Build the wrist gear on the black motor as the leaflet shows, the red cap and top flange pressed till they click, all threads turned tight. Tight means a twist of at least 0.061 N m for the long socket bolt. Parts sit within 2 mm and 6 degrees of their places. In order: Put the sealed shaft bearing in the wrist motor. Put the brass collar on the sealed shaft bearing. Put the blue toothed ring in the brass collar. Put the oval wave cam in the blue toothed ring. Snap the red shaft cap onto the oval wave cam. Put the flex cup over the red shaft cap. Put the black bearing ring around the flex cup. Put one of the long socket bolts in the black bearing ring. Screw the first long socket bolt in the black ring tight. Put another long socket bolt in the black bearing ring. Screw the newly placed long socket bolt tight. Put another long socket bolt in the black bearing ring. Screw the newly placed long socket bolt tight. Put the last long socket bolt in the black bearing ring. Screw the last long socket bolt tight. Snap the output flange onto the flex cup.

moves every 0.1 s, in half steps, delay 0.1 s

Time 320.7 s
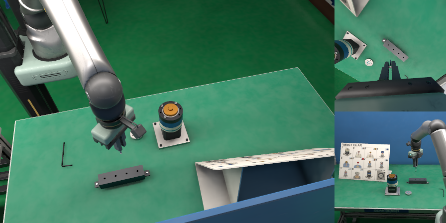C552 R469664351500600500449500414007e425566419

R582480558500482500500
R582480558500480500500
R582478558500480500500
R581478557500480500500
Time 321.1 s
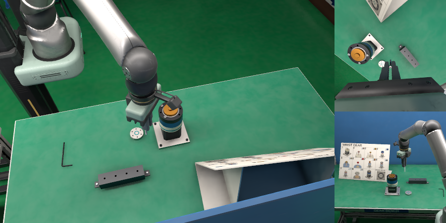C552 R490659366500600500464500407007e433566427

R578480554500482500500
R571484550501484499500
R553494539501488499500
R536504526500492500500
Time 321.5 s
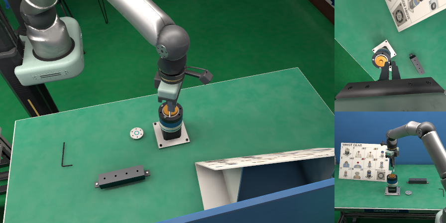C552 R505655377500600500475500403007e438568430

R520518514500494500500
R510526507
R503516503
R501504501
